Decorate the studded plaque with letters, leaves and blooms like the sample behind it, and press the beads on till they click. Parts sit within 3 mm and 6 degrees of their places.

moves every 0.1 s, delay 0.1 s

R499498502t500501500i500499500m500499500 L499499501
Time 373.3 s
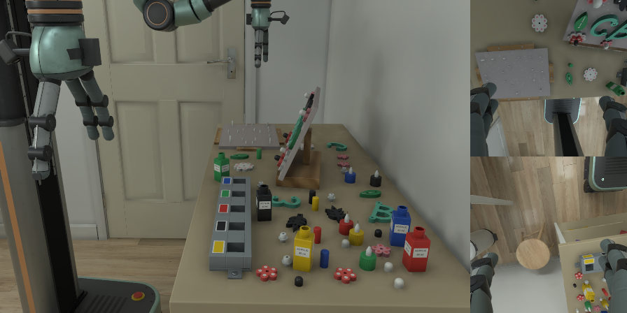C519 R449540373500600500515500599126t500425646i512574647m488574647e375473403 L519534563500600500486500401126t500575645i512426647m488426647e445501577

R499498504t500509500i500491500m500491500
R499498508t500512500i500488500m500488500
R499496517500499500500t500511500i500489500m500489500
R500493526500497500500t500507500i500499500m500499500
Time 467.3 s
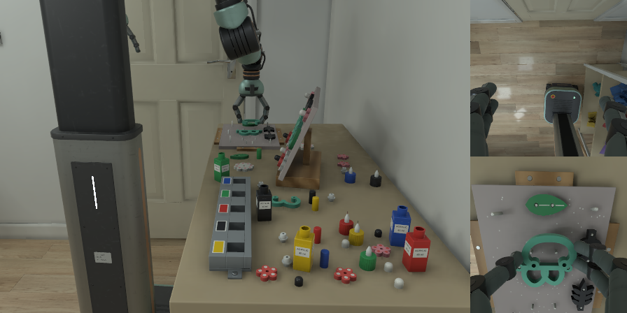C519 R514592612500600500600500504063t500459645i512540646m488539646e503517534 L384534673500600500599500490126t500575645i512426647m488426647e374501598

hold
hold
hold
hold
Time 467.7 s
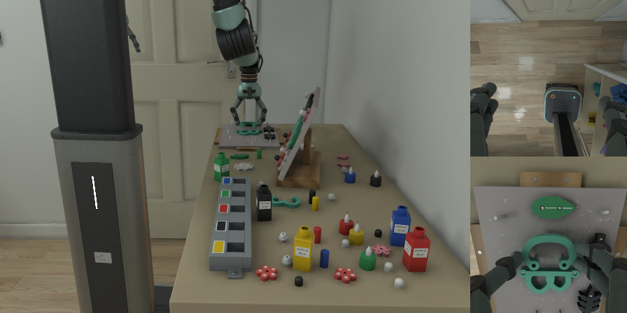C519 R513594612500600500600500504063t500459645i512540646m488539646e501517535 L384534673500600500599500490126t500575645i512426647m488426647e374501598

hold
hold
R500500499
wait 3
R500499500501500500500
R500501500502501499500
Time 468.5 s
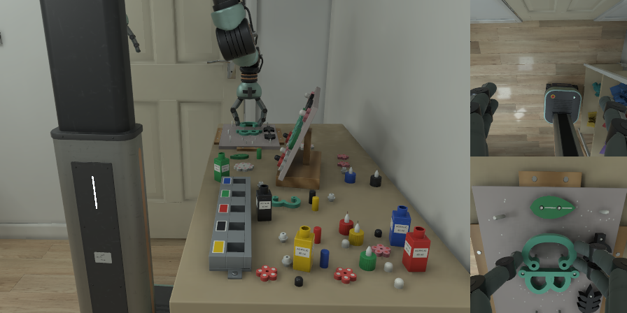C519 R513595612500600500600500503063t500459645i512540646m488539646e501517535 L384534673500600500599500490126t500575645i512426647m488426647e374501598

R500502499
R499502499
R499502499
R499502499
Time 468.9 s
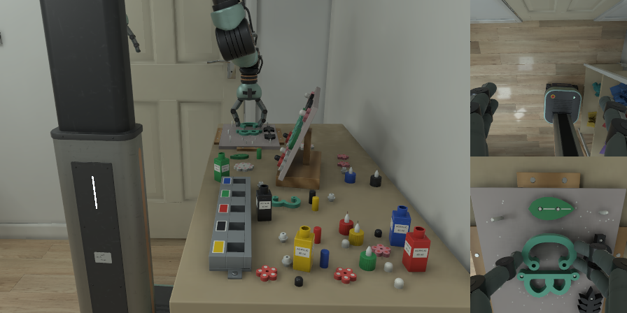C519 R513596612501600502600499503063t500459645i512540646m488539646e501517535 L384534673500600500599500490126t500575645i512426647m488426647e374501598

hold
hold
hold
R499502499
R499504499
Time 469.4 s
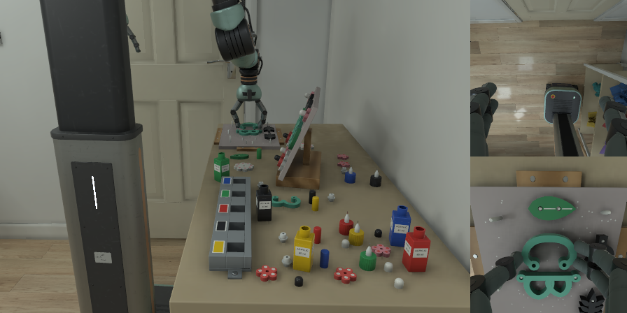C519 R513596612501600502600499503063t500459645i512540646m488539646e500517535 L384534673500600500599500490126t500575645i512426647m488426647e374501598

R500503500
R500502500
hold
R499499499501500500500
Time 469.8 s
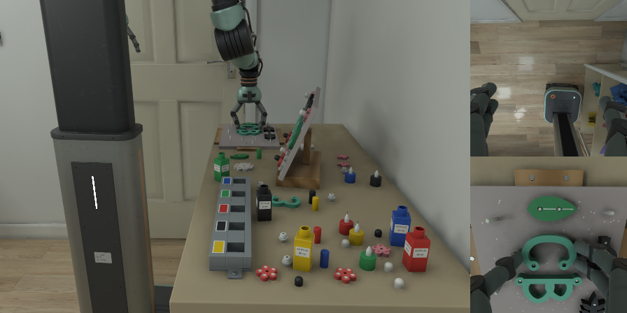C519 R513598612501600502600499503063t500459645i512539646m488538646e500518536 L384534673500600500599500490126t500575645i512426647m488426647e374501598

hold
R500499499
Rt500507500i500494500m500495500
Rt500502500i500498500m500498500
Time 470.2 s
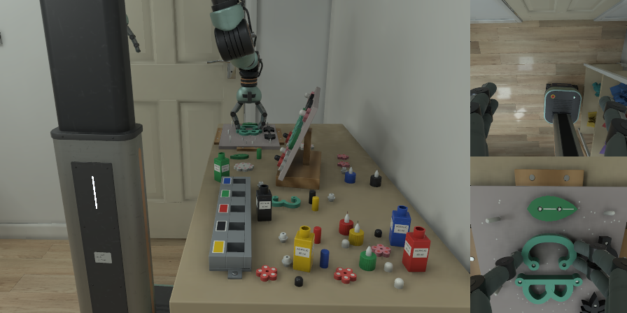C519 R513598612501600502600499503063t500459645i512539646m488538646e500518535 L384534673500600500599500490126t500575645i512426647m488426647e374501598

R499498499t500499500i500501500m500501500
Rt500498500i500502500m500502500
Rt500497500i500504500m500504500
Rt500496500i500505500m500505500
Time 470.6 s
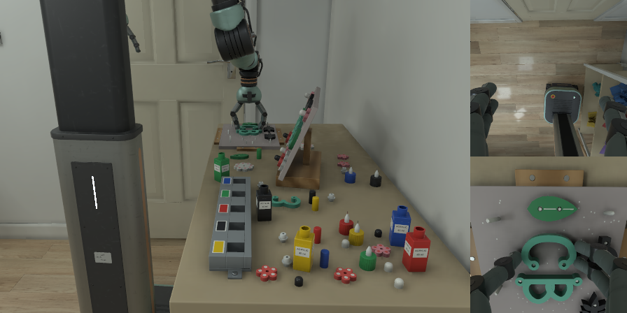C519 R513598612501600502600499503067t500457646i512541647m488540646e500518535 L384534673500600500599500490126t500575645i512426647m488426647e374501598

Rm500505500
Rt500498500i500502500
R500498499
R500494499
